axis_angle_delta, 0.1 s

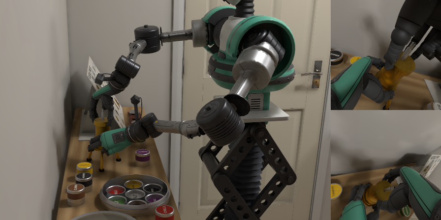R 484 13 162, 1 1 -100, 68 -73 0, 51, tips 15 12 125, 25 77 126, 7 79 125, -10 43 56, -22 42 51. L 481 15 76, 27 -77 -58, -93 -36 4, 58, tips 13 -14 124, 25 -84 126, 7 -90 125, -10 -43 56, -22 -41 51. Base. Camera 462 1423 633, -13 -95 -30, -99 13 2

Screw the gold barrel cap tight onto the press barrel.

right position: -0.2 -0.2 -0.1; rotation: -0.07 0.12 0.99 5.9; gripper: 5.2; thumb: -0.2 -0.1 0.0; index: 0.0 0.1 0.0; middle: 0.0 0.1 0.0; ring: 0.0 -0.1 0.0; little: 0.0 0.0 0.0
left position: -0.2 -0.1 -0.2; rotation: 0.13 0.11 0.99 0.9; gripper: 4.4; thumb: 0.5 -3.1 -0.7; index: -0.2 1.6 -0.2; middle: -0.1 2.0 -0.3; ring: 0.0 0.0 0.0; little: 0.1 0.0 0.0
base: 0.0 0.0 0.0
